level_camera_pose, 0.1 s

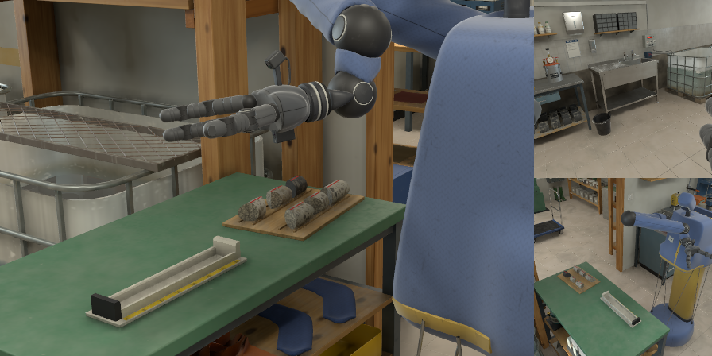R -113 302 1244, -90 7 -43, -42 17 89, 152, tips 0 -92 177, 15 90 178, -15 90 178. Base. Camera 1644, -1 29 96, 100 3 0
R472575561410507457458517589152t500500500i500500500m500500500 B500500500

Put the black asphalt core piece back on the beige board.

R472576561410507457458517589152t500501500i500499500m500499500
